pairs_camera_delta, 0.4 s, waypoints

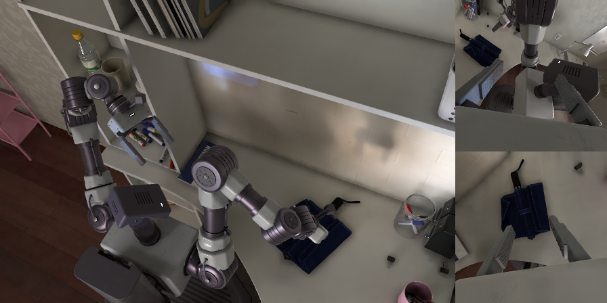R 275 239 1366, 36 22 90, 68 60 -42, 67. L -201 -5 1213, 64 77 3, -59 52 -62, 104. Camera 2298, -12 -53 -84

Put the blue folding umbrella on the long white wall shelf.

R: position x=+18 y=+20 z=+142 rotation rx=-3.4 ry=-0.9 rz=-1.0 | L: position x=+0 y=+0 z=+1 rotation rx=+0.1 ry=+0.0 rz=+0.0
